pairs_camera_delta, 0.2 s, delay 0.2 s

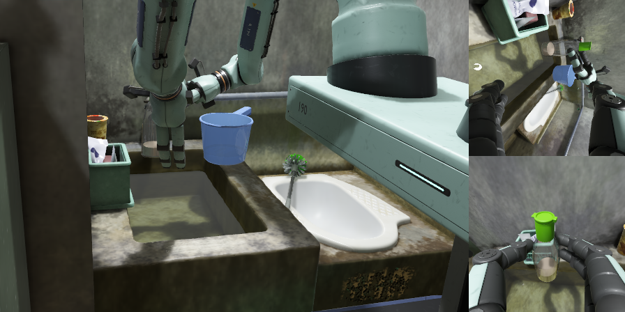R -198 -116 1344, -83 44 -34, -41 -7 91, 43, tips 0 -35 176, 15 26 177, -15 35 178. L -125 -73 1128, 0 30 95, 4 -95 30, 152, tips 0 92 177, 15 -91 178, -15 -91 178. Camera 526, 5 -95 -32

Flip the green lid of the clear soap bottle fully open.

R: position x=+69 y=-2 z=-57 rotation rx=-7.1 ry=+7.0 rz=+1.7 grip=-15 thumb thumb_x=+0 thumb_y=+19 thumb_z=-5 index index_x=+0 index_y=-15 index_z=-5 middle middle_x=+0 middle_y=-14 middle_z=-3 | L: position x=+3 y=+2 z=+32 rotation rx=+4.5 ry=+1.3 rz=+1.3 index index_x=+0 index_y=+0 index_z=+0
